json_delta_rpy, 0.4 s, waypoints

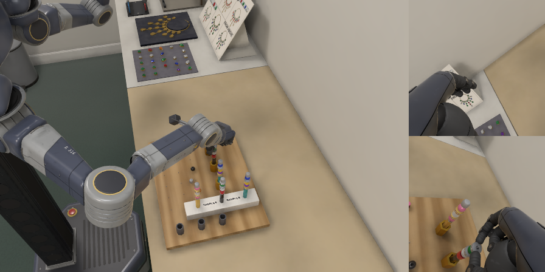R 575 -137 138, 0 4 -100, 67 74 3, 5, tips 18 33 106, 18 60 108, 7 44 64, -10 42 58, -22 41 52. L 505 338 417, 0 0 -100, -100 0 0, 96, tips 15 12 123, 21 -106 124, 4 -106 125, -13 -107 122, -28 -104 102. Base. Camera 390 -814 974, 15 65 -74, 97 -23 -1

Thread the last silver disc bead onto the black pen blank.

{"right": {"position": {"x": 0.0, "y": 0.6, "z": 0.5}, "rotation": {"roll": 0.7, "pitch": 0.0, "yaw": 0.4}, "grip": 0.12, "thumb": {"thumb_x": -0.1, "thumb_y": -5.3, "thumb_z": 1.3}, "index": {"index_x": -0.1, "index_y": 3.9, "index_z": 0.2}, "middle": {"middle_x": 0.0, "middle_y": 0.1, "middle_z": 0.0}, "ring": {"ring_x": -0.1, "ring_y": 0.1, "ring_z": -0.1}, "little": {"little_x": 0.4, "little_y": -0.4, "little_z": 0.2}}, "left": {"position": {"x": 0.0, "y": 0.6, "z": -0.2}, "rotation": {"roll": 0.0, "pitch": -0.1, "yaw": 0.0}}, "base": {"forward": -0.3, "left": -0.3, "turn_left": 0.0}}
